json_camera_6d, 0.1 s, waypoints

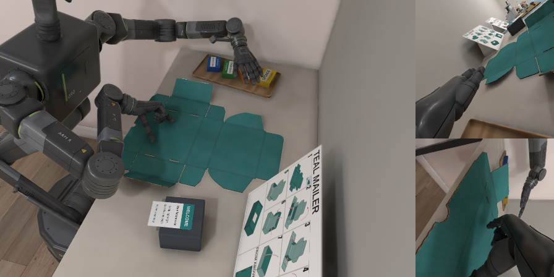R -158 -34 1225, 57 78 26, 52 -59 62, 72, tips 15 -13 123, 15 105 124, 6 44 75, -10 40 66, -22 39 59. L 141 -226 1385, 11 91 40, -20 -37 91, 30, tips 55 -104 74, 26 -144 97, 4 -154 102, -18 -145 98, -40 -123 85. Base. Camera 1674, 4 -70 -71
{"right": {"position": [-0.158, -0.034, 1.225], "rotation": [-0.637, 0.219, 0.739, 0.519, -0.587, 0.621], "gripper": 0.072, "thumb": [0.015, -0.013, 0.123], "index": [0.015, 0.105, 0.124], "middle": [0.006, 0.044, 0.075], "ring": [-0.010, 0.040, 0.066], "little": [-0.022, 0.039, 0.059]}, "left": {"position": [0.141, -0.226, 1.385], "rotation": [-0.973, 0.180, -0.145, -0.204, -0.373, 0.905], "gripper": 0.030, "thumb": [0.055, -0.104, 0.074], "index": [0.026, -0.144, 0.097], "middle": [0.004, -0.154, 0.102], "ring": [-0.018, -0.145, 0.098], "little": [-0.040, -0.123, 0.085]}, "base": [0.000, 0.000, 0.000]}

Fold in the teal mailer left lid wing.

{"right": {"position": [-0.158, -0.032, 1.226], "rotation": [-0.636, 0.219, 0.740, 0.519, -0.588, 0.621], "gripper": 0.071, "thumb": [0.015, -0.013, 0.123], "index": [0.015, 0.105, 0.124], "middle": [0.006, 0.044, 0.075], "ring": [-0.010, 0.040, 0.066], "little": [-0.021, 0.039, 0.059]}, "left": {"position": [0.140, -0.219, 1.392], "rotation": [-0.973, 0.180, -0.144, -0.203, -0.373, 0.906], "gripper": 0.029, "thumb": [0.055, -0.104, 0.075], "index": [0.026, -0.144, 0.097], "middle": [0.005, -0.153, 0.103], "ring": [-0.018, -0.145, 0.098], "little": [-0.040, -0.123, 0.085]}, "base": [0.000, 0.000, 0.000]}
